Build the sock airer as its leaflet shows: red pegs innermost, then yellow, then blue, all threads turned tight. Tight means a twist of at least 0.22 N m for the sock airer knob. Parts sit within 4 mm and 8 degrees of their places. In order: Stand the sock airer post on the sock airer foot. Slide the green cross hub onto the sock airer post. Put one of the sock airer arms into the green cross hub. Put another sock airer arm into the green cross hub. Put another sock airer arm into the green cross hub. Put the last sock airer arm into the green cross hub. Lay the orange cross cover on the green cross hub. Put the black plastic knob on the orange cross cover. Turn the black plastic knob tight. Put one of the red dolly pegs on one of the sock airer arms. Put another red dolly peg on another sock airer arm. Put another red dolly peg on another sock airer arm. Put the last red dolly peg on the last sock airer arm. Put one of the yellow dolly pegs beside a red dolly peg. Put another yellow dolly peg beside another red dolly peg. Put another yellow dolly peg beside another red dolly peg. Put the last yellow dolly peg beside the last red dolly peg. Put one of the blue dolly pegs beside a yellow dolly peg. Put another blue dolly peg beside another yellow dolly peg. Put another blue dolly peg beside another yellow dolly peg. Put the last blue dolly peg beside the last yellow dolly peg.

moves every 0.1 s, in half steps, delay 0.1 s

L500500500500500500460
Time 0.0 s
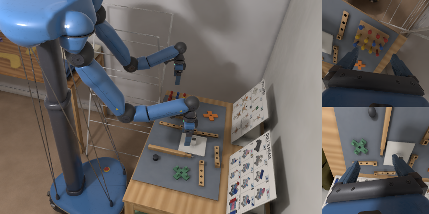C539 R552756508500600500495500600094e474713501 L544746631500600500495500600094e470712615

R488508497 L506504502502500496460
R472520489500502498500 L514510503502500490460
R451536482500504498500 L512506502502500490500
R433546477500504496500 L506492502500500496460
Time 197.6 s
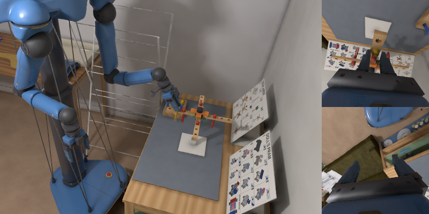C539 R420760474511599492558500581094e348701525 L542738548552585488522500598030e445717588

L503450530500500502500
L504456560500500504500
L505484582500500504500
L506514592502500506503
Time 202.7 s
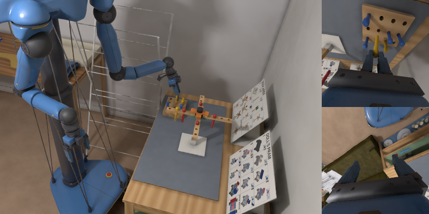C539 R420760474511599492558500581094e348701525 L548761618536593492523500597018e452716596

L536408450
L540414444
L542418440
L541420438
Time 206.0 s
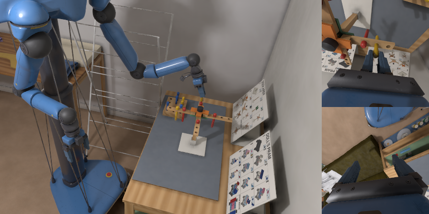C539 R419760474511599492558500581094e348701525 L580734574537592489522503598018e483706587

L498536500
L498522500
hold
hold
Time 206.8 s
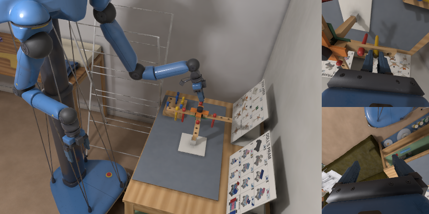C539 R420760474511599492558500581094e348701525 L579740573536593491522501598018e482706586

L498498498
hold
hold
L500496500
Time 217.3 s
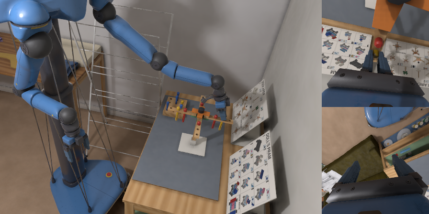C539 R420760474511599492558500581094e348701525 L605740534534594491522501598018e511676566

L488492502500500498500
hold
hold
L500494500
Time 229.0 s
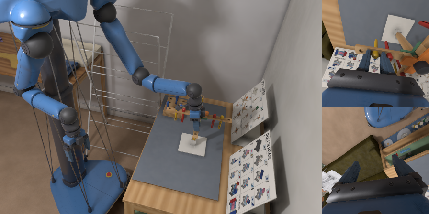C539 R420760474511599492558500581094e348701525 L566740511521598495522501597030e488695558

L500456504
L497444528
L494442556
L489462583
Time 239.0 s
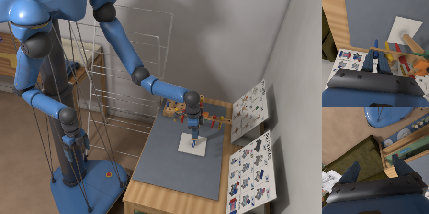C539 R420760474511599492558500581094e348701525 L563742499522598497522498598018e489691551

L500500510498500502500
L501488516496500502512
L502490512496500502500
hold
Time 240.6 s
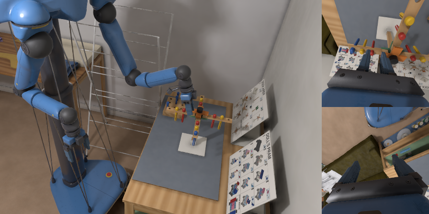C539 R420760474511599492558500581094e348701525 L556727529528595488530504595030e476706571

L474524601498506492500
L474528599498506492500
L474530597498508490500
L474534597498508492500
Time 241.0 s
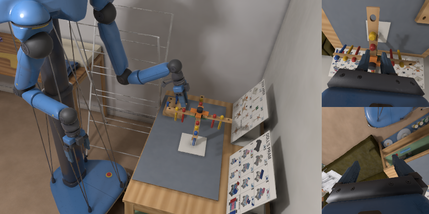C539 R420760474511599492558500581094e348701525 L550732551534593483535504593033e462713584

L474536597498506492500
L474538595498506492500
L474540595500506492500
L474544593500504492500
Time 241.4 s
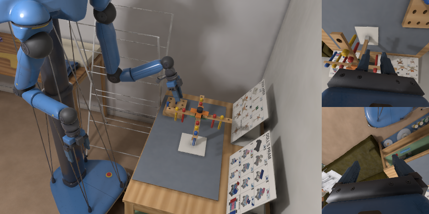C539 R420760474511599492558500581094e348701525 L545740573538590479541504591033e448716591

L474546591500504492500
L474548591500506492500
L476554587500506494500
L477560581500504494500
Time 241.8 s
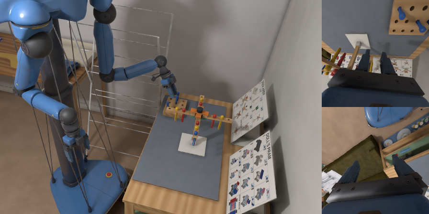C539 R420760474511599492558500581094e348701525 L539750593543587476545502589033e437717591

L481566569500502494500
L484566555502502496500
L489558534502502498500
L495546516
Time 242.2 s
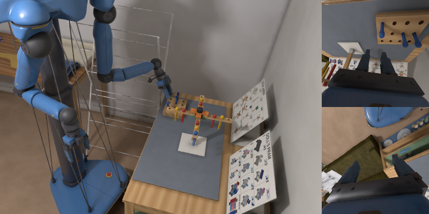C539 R420760474511599492558500581094e348701525 L535764609546585474547501588033e435717589

L498534506
L500520502
L500510500
hold
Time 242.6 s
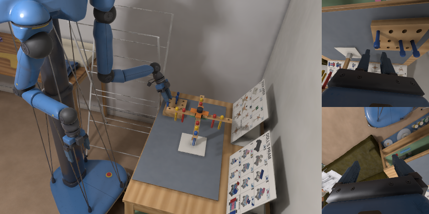C539 R420760474511599492558500581094e348701525 L534772611546585474548500588033e436717589

hold
hold
L500512500
L500526498
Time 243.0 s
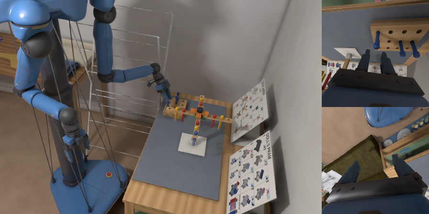C539 R420760474511599492558500581094e348701525 L534773611546585475548500588033e436717589

L500526498
L500518500
L500512500
L500508500
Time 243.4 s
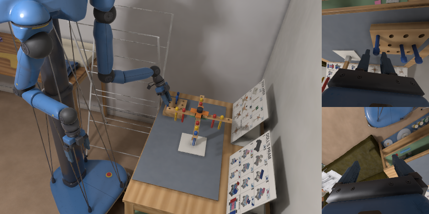C539 R420760474511599492558500581094e348701525 L534778611546585475548500588033e436717590

L500504500
hold
hold
L500500500500500498467
hold
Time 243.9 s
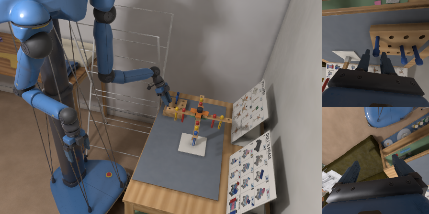C539 R420760474511599492558500581094e348701525 L534779611546585475548500588033e436717590

hold
hold
hold
hold
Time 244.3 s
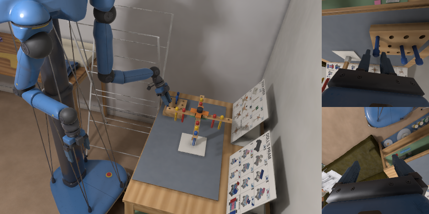C539 R420760474511599492558500581094e348701525 L534779611547585475548500588023e436717589

hold
hold
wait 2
L500478500
L500452500
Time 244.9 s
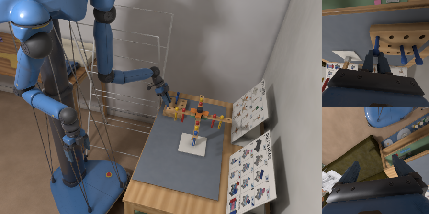C539 R420760474511599492558500581094e348701525 L534779611547585475548500588018e436717589

L500428496
L500412488500498502500
L499408474500494502500
L500410460498490500500
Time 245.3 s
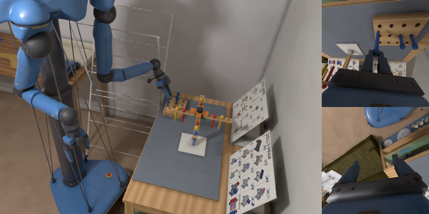C539 R420760474511599492558500581094e348701525 L534764610547585475547500588018e435717589

L502414448498488500500
L502418440498486500500
L501424434498484500500
L501428430498484500500
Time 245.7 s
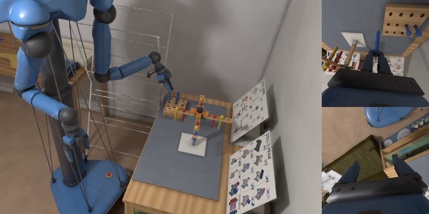C539 R420760474511599492558500581094e348701525 L534743597549585480537500593018e432716589

L501430428498482500500
L501430428498482498500
L501432426498482498500
L501434424500482500500
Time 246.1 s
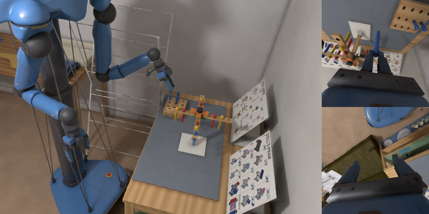C539 R420760474511599492558500581094e348701525 L534728581552585487524501597018e433717591

L499438424500480500500
L499440422498480500500
L499446420498480500500
L497454422500480500500
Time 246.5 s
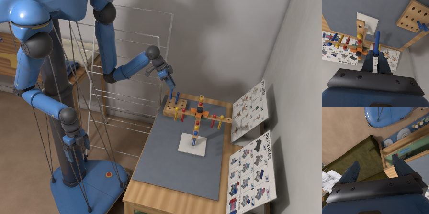C539 R420760474511599492558500581094e348701525 L534714564553584495509501600018e444717590

L495480434500482500500
L494504448500486502500
L497522470500492502500
L498528490
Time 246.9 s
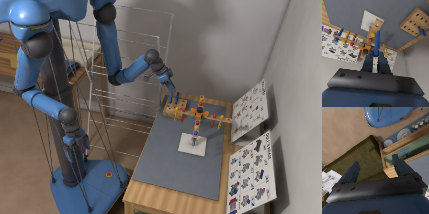C539 R420760474511599492558500581094e348701525 L533711551553585502496500600018e452716583

L498524500
L500516500
L500510500
L500506500
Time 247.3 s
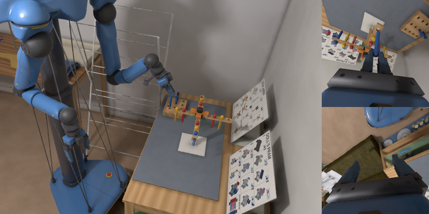C539 R420760474511599492558500581094e348701525 L533716551553585502496501600018e450716584

hold
hold
hold
L500504500
L500510500498500500500
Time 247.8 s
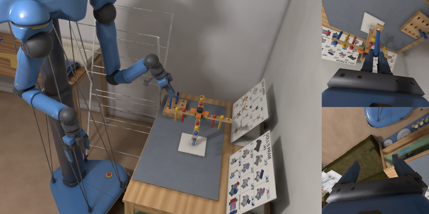C539 R420760474511599492558500581094e348701525 L533716550553585502496501600018e449716585

L500512500
L500514500500500498500
L492522500500500496500
L486530503500500496500
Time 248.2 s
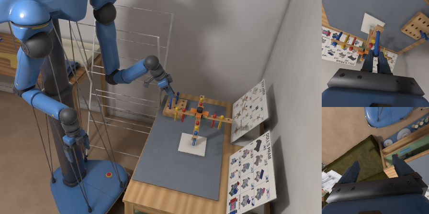C539 R420760474511599492558500581094e348701525 L533719550553585501496501600018e447716586

L490546502
L496568500
L500578500500500502500
L502580500
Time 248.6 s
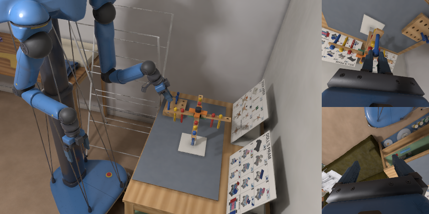C539 R419760474511599492558500581094e348701525 L531727551556583501496502600018e441717590

L502570500
L502556502
L500536502
hold
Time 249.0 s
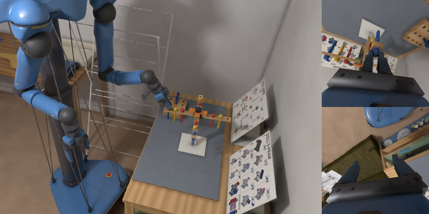C539 R420760474511599492558500581094e348701525 L531740550556583501496502600018e436717593

hold
hold
L508498500502500504500
L514486497502500506512
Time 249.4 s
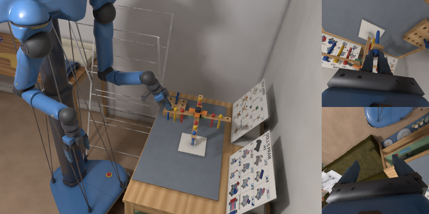C539 R420760474511599492558500581094e348701525 L531740551556583501496502600018e436717594

L512488498
hold
hold
hold
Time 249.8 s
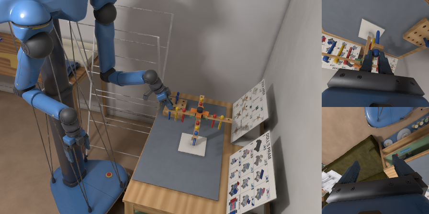C539 R420760474511599492558500581094e348701525 L533739550554584502496501600029e439717592

hold
L502494500
L502474500
L502454506500498500500
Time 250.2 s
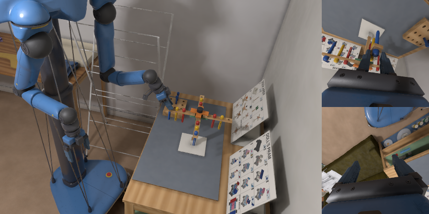C539 R420760474511599492558500581094e348701525 L533738550554584502496501600030e439717591

L508450538500492502500
L515460571500488504500
L520488591498484506500
L520514601498482506503
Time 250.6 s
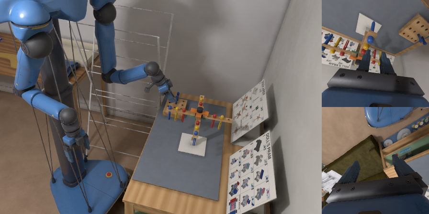C539 R420760474511599492558500581094e348701525 L535729558553585504491501600030e442717590

L520532605498480506500
L522540601498480506500
L520544599500482506500
L520544599500482506500
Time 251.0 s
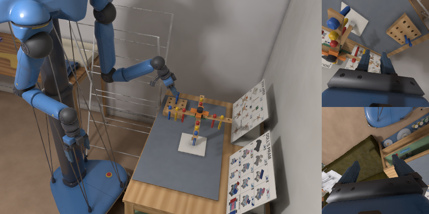C539 R420760474511599492558500581094e348701525 L539734580548587509477502597033e441717591

L520546597498482506500
L520548597498482506500
L520552595500482506500
L520554593500482506500
